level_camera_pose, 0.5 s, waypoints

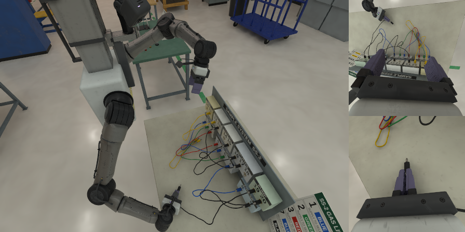R -53 1001 300, 32 47 82, 93 0 -37, 3. L 63 509 640, -27 92 -29, -8 28 96, 94. Base. Camera 1033, -5 74 67, 100 6 0
R487750325532547582593500463003 L516627410473592471492528596094 B500500500

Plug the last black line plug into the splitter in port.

R487750324534547581592500461024
